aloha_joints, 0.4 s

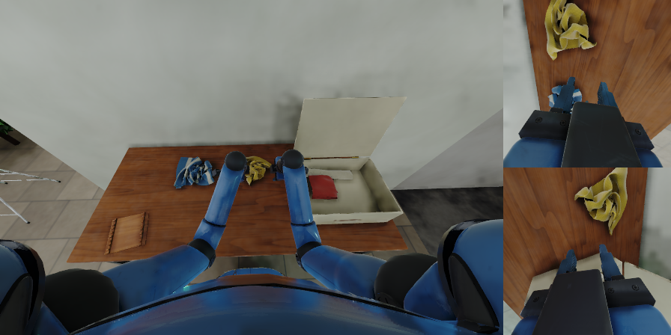R joints -8 11 113 3 -101 -82, 552 -137 213, 38 10 -92, 93 0 38, 45. L joints -25 17 105 -9 -102 -69, 552 35 212, 37 0 -93, -93 0 -37, 45. Torso joints 756. Base. Camera 104 -3 873, 60 -2 -80, -4 -100 0
[-0.433, 0.288, 1.840, -0.158, -1.773, -1.202, 0.48, -0.142, 0.199, 1.965, 0.051, -1.763, -1.426, 0.48, 0.756, 0.000, 0.000, 0.000]

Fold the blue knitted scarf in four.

[-0.436, 0.290, 1.837, -0.160, -1.773, -1.201, 0.48, -0.139, 0.198, 1.964, 0.053, -1.763, -1.428, 0.48, 0.756, 0.006, 0.108, 0.000]
